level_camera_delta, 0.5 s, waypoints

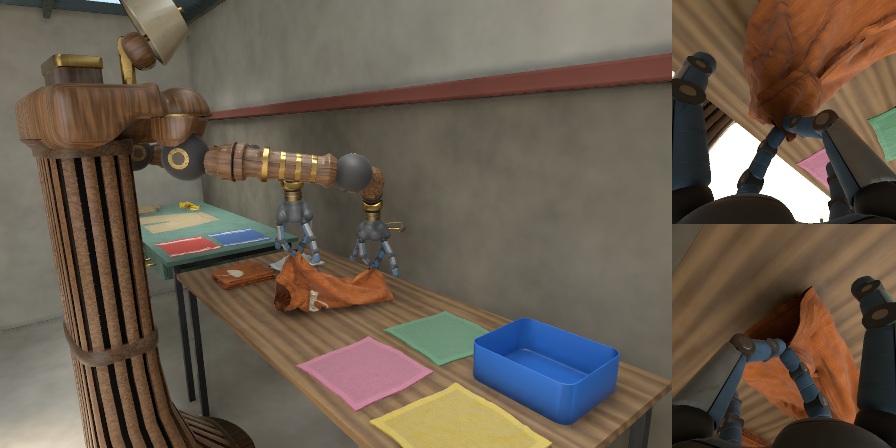R 124 529 1621, 0 100 0, -79 0 -62, 0, tips 0 -11 176, 116 0 177, 2 4 171, -125 0 174. L -151 419 1468, 0 100 0, 78 0 63, 0, tips 0 10 176, 116 0 177, 0 -10 175, -115 0 177. Base. Camera 649, -1 22 98, 100 4 0

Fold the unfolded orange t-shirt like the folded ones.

R486448535500500500500t500514490i500500500m498486490r495500496 L470462520500503500499t500485490i500500500m500522484r499500500 B500500500
